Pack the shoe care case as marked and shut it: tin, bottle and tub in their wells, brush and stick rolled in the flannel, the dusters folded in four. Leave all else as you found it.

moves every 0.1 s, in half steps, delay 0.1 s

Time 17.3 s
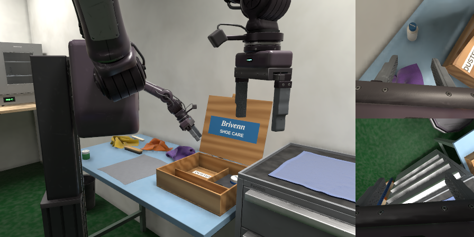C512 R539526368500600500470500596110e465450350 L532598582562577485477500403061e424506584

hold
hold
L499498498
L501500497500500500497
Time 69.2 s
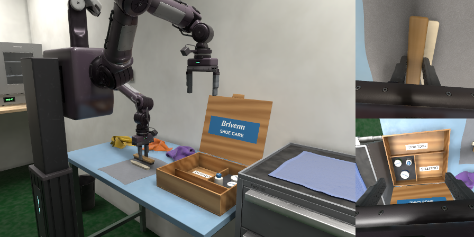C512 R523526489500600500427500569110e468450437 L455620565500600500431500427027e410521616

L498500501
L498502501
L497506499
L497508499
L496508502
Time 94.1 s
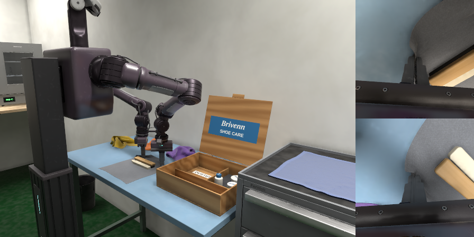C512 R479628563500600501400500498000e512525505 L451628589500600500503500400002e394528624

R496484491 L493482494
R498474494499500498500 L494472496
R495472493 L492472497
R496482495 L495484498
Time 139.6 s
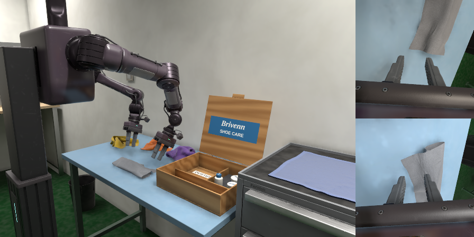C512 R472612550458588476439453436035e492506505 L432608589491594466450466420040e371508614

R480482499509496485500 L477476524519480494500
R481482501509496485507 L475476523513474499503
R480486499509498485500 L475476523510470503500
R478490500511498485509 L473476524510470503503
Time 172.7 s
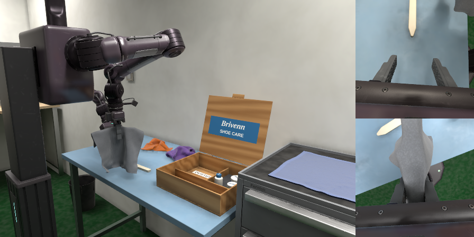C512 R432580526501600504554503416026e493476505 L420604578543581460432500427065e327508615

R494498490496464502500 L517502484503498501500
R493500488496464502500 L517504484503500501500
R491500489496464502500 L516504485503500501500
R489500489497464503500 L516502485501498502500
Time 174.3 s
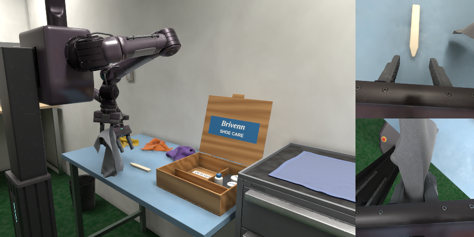C512 R419581519489599490599512512026e489477512 L434610567540584465434500425054e345516615

R478502487499466513500 L514508486503498501500
R478504487499466513500 L514508486501500502497
R476504488499466513500 L514508488501498502500
R477502490499466513500e489498511 L514510486503498501495
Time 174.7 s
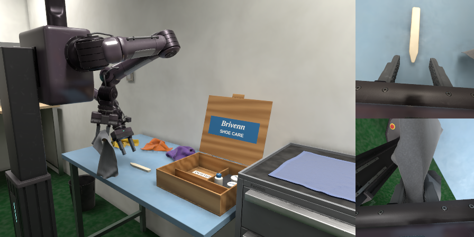C512 R414582517483597485590522537026e488478514 L438612565539585466435500424054e349518614

R477502490501466513500e489500511 L512510487
R476504488500468511500 L512508487501500502500
R476504488498470512500 L513508488
R481504490500474511500 L511506489503498501500
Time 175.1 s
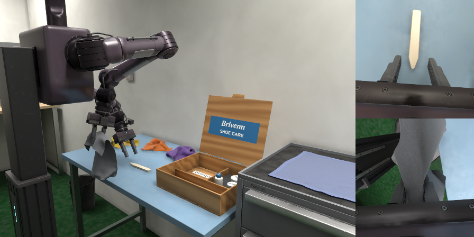C512 R409583515478595479575530559026e486479517 L441614562539586467436500423049e354520613

R485502491501480508500 L507506491
R489500494500486504500 L503504492
R494500496
R497500497
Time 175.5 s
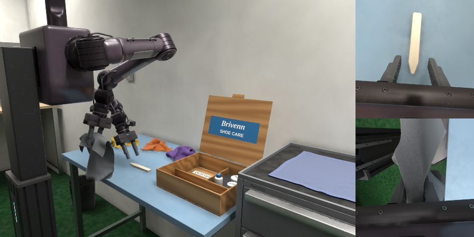C512 R406584514476594476565534568026e485480518 L442616561539587468436500423049e355521613

hold
hold
L501498497
hold
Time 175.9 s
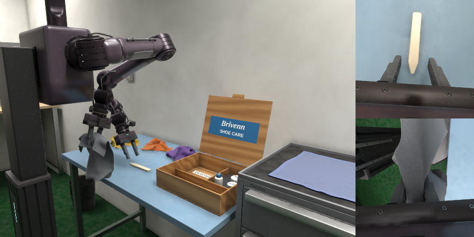C512 R406584514476594476565534568026e484480519 L442616561539587468436500423049e355521613

hold
hold
hold
hold
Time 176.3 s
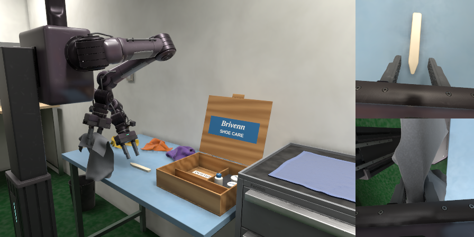C512 R406584514476594476565534568026e484480519 L442616561539587468436500423049e355521613

hold
hold
hold
R503500501503500497500 L501506497500500500497
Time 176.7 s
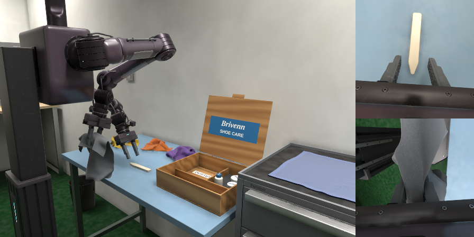C512 R406584514476594476565534568026e484480519 L442615561539587468436500423049e355521613

R506504504508500493500 L505514496500500500495
R507512508513498488500 L508522493
R510522509516498485500 L511530489500500500494
R509536507514500486500 L509534490
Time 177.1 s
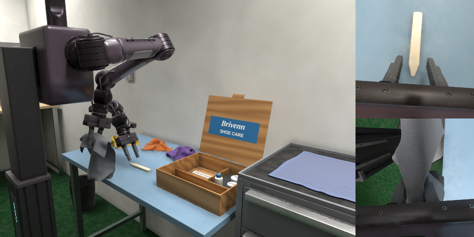C512 R407585515481596481566527570026e482480521 L443619560539587468436500423044e357523612

R507544506513500488500 L509532490
R503536503508500493500 L506524493
R503522501505500496500 L502514495
R500510500 L501506497
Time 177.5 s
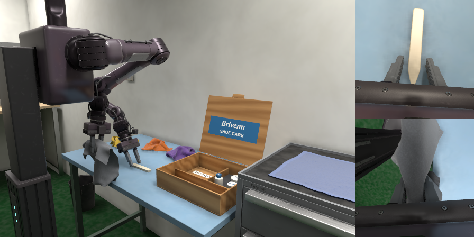C512 R409594517490599489568515572026e477485526 L445626559538587468436500423041e360527609

R499502498
hold
hold
hold
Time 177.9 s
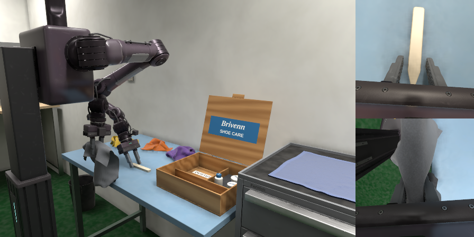C512 R409595517491599490568514572026e477486526 L446627558539587468436500423041e360528608

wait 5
L499498498500500500460
hold
hold
hold
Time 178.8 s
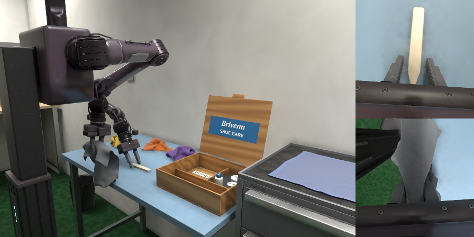C512 R409595517491599490568514572026e477486526 L446626558539587468436500423030e360528608

hold
hold
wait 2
R496500495497500503500 L496488502
R494500491494500507500 L490474506e493480514
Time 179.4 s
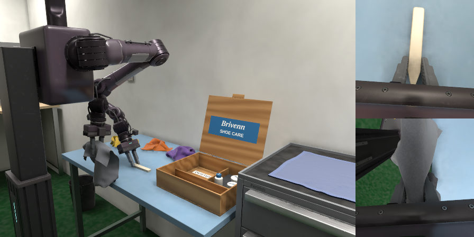C512 R409595517490599490568514572026e477486526 L445626558538587468436500423023e360527609

R492498490490500508500 L482462514
R491496489489502511500 L471458520
R488496487488502513500 L462462528
R488498487486500514500 L453468534
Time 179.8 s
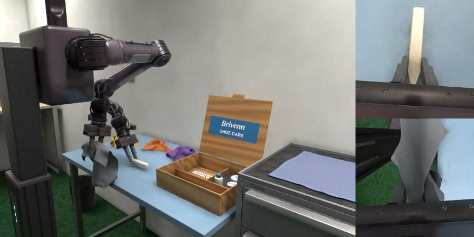C512 R407595516484597484567523571026e480486524 L442619562539587468436500423023e355522612

R491498489486500514500 L448474536
R492498490486500514500 L446480537
R495502493484500513500 L446484537
R495508493484500513500 L446488537
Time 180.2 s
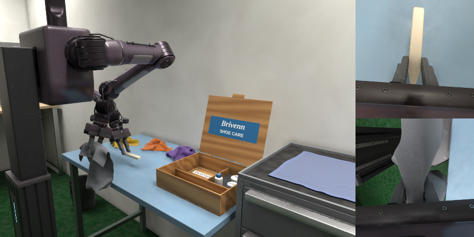C512 R405595514473592472563539567026e484489519 L429613571539587468436500423023e339515615

R495522493486500514500 L443492534e453470502
R498534494486500514500 L440494533501502502500e452470500
R498540494486500514500 L438496529501504502500e450476494
R498542496488500513500e498544494 L437498526500504500500e451478492
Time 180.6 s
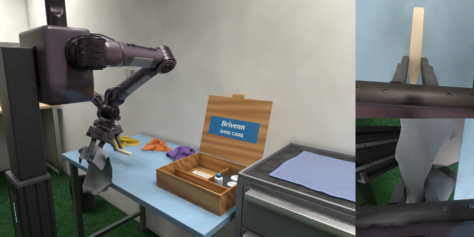C512 R404601513463584461558554561026e484496518 L416611579538587468436500424023e327508615

R503542501488500513500e498554490 L435496522500504500500
R509544505486500514500e498556486 L435496520500504500500
R515542511487500512500e494548490 L435498516500506500500
R521536520490500508500e487538499 L433500510500506500500
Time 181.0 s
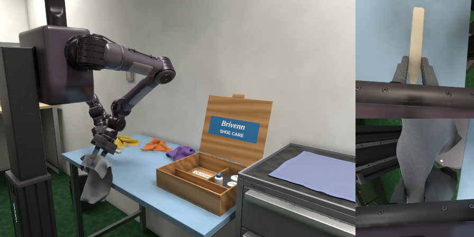C512 R405609514455577454553564556026e484505516 L403611584537587467433500425023e318504613

R526528526494500507500e486528503 L432500502
R530524531495500504500e486522503 L432502493
R531518528 L440504485
R528512525498500501500 L452504483
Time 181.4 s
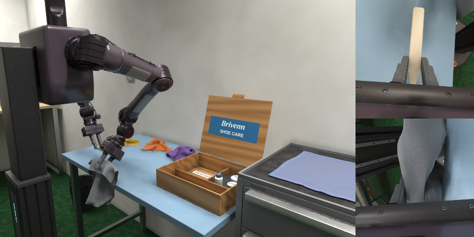C512 R411617521451571449549571551026e481513517 L386612585536587466432500427023e306499607

R523508521 L463502483
R516504513 L475502486
R509500505502500499500 L488502492
hold
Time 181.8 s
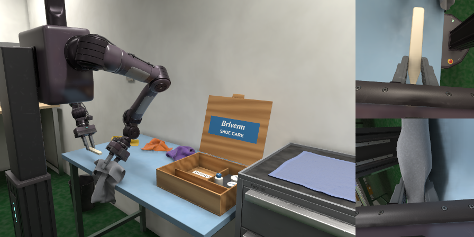C512 R416619525451570449548571551026e480513518 L379613582536587466432500427023e302497605

hold
hold
hold
hold
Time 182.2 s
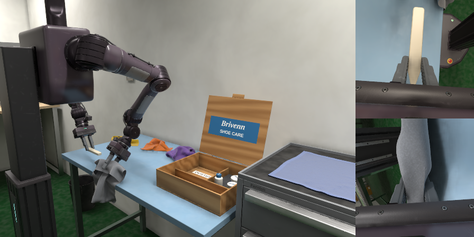C512 R416618525451571449549571551026e480512518 L379613582536587466432500427023e302497605

hold
hold
hold
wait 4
R506500504 L500498496
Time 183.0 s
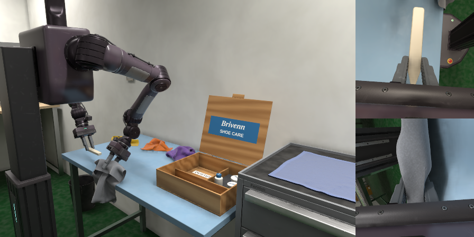C512 R416618525451571449549571551026e480512518 L379613582536587466432500427023e302497605

R513500510 L500500494
R518500517 L500502489
R522502521e491506506 L501502487
R527502524e491512504 L500500485
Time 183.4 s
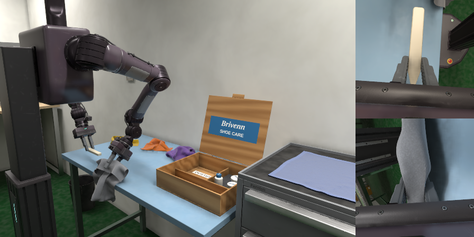C512 R419619528451571449549571551026e479513519 L379613581536587466432500427023e303498605

R528502525 L500500483
R528502525 L498502484500502500500
R528502525 L498502484
R527502524 L498502486
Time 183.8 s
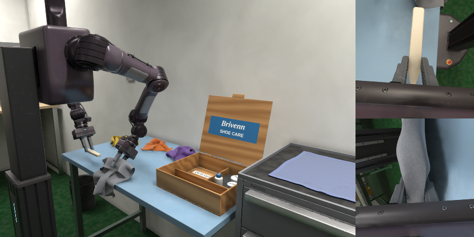C512 R425620534451570449548571551026e476513522 L379614578536587465431500428023e303498605

R523500521 L499500487
R517500515e484510509 L500500489
R510500509e489514505 L501500491
hold
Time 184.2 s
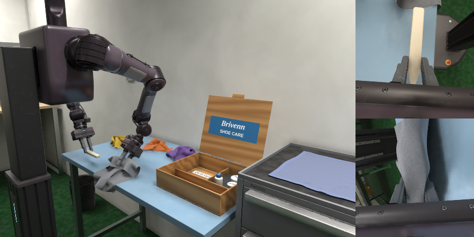C512 R430620539451571449549571551026e473514523 L379614576536587465431500428023e303498605

R501498497
hold
hold
hold
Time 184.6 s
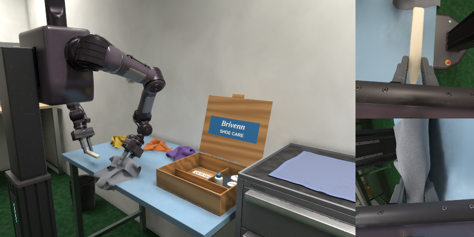C512 R430620540451571449549571551026e473514523 L379614576536587465431500428023e303499605

hold
hold
hold
hold
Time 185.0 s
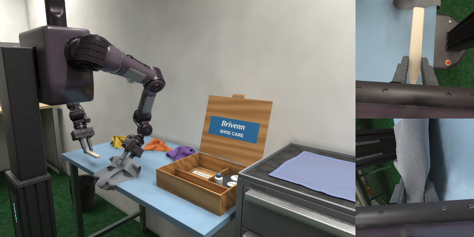C512 R430620540451571449549571551026e473514523 L379614576536587465431500428023e303499605

R502500499 L503494492504502494500
R506502504 L508492488506506489500
R507502508 L512490482509510485500
R510502509 L519488477510514483500
